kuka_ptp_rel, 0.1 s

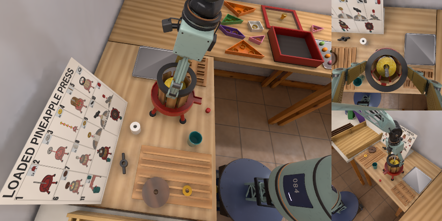R joints 25 30 107 4 37 -22, 717 -306 205, 11 -1 -99, -10 -100 0, 148. Torso joints 146. Base. Camera 746 74 680, -2 -45 -89, -99 -12 8

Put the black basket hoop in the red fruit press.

PTP_REL {A1 0.00, A2 0.30, A3 0.05, A4 0.03, A5 -0.33, A6 -0.04}
GRIP(139.4)
